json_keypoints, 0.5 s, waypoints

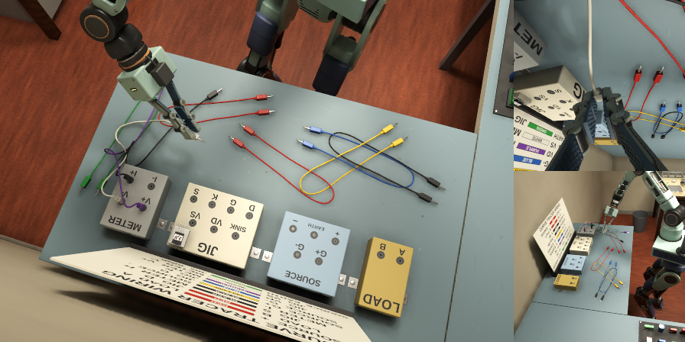R 527 -2 917, 11 61 -79, -96 -15 -25, 11. Base. Camera 729 342 1772, -23 -18 -95, -58 81 -1
{"arm": {"points": [514.0, -74.6, 1011.2, 541.3, 0.5, 920.4, 511.9, -4.2, 912.9]}, "base": [0.0, 0.0, 0.000]}

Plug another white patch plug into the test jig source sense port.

{"arm": {"points": [541.1, -14.5, 1070.1, 572.6, 35.6, 965.2, 558.3, 23.8, 957.2]}}
